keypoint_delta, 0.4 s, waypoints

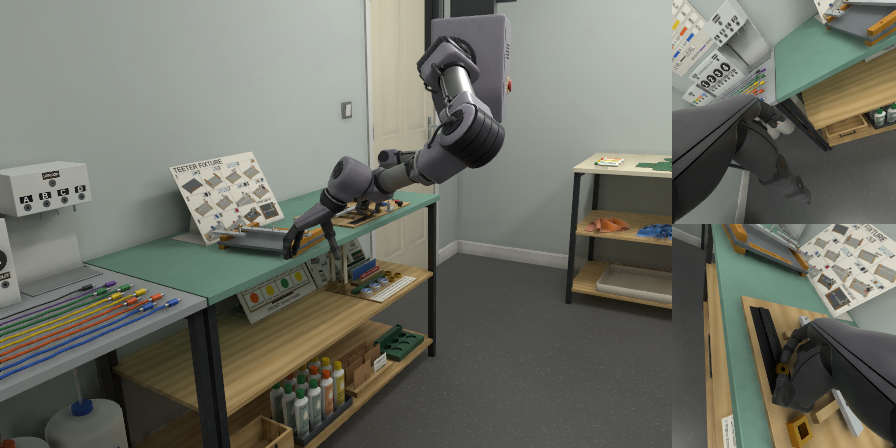R 104 528 2088, 0 100 -1, -98 0 -22, 7, tips 16 31 108, 22 61 109, 5 44 74, -11 40 66, -27 37 59. L -70 408 1258, 0 100 0, 94 0 -34, 96, tips 15 12 123, 26 -105 124, 5 -106 125, -16 -106 122, -40 -102 103. Base. Camera 541, -1 26 97, 100 4 0

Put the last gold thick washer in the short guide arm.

R500498500495501499504501501t500502498i500497499m500500497r500500497l500500497 L500500500 B500500500
